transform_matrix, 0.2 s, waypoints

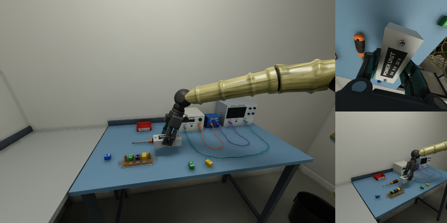R 659 -109 109, 2 35 -94, -100 3 -1, 55. Base. Camera 141 -18 484, 91 -17 -39, -18 -98 0
matrix: -0.029 -0.999 0.017 0.659 -0.938 0.034 0.346 -0.109 -0.347 -0.006 -0.938 0.109; gripper: 0.055
base: 0.000 0.000 0.000

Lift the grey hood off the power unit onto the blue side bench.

matrix: -0.030 -0.999 0.018 0.665 -0.940 0.034 0.339 -0.142 -0.339 -0.007 -0.941 0.092; gripper: 0.050
base: 0.000 0.000 -0.001
